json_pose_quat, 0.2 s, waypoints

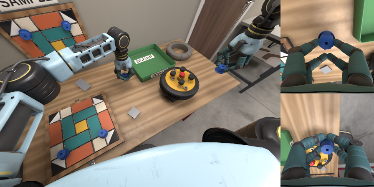R 364 -477 217, 0 0 -100, -98 -18 0, 1, tips 18 -11 127, 19 6 125, -19 20 131, -19 -20 130. L 522 -34 94, 0 0 -100, 5 -100 0, 24, tips 18 18 131, 19 -22 131, -19 -6 127, -19 6 127. Base. Head -14 57. Camera 121 -20 529, 52 -13 -84, -25 -97 0
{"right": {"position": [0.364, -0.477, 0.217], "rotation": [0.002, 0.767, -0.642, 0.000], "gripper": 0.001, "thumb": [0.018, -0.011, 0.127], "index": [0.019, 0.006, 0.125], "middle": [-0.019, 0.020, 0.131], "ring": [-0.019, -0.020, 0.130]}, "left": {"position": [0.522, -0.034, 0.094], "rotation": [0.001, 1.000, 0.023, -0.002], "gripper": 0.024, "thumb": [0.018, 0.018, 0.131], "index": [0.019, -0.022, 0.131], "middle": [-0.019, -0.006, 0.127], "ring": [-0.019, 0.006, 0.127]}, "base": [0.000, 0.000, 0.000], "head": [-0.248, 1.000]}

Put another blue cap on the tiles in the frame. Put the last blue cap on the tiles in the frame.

{"right": {"position": [0.364, -0.478, 0.217], "gripper": 0.000, "thumb": [0.018, 0.006, 0.117], "index": [0.019, -0.018, 0.108], "middle": [-0.019, -0.022, 0.104], "ring": [-0.019, 0.021, 0.104]}, "left": {"gripper": 0.009, "thumb": [0.019, 0.004, 0.126], "index": [0.017, 0.002, 0.122], "middle": [-0.019, 0.000, 0.124], "ring": [-0.019, 0.000, 0.124]}, "base": [-0.002, 0.006, 0.000], "head": [-0.246, 0.999]}
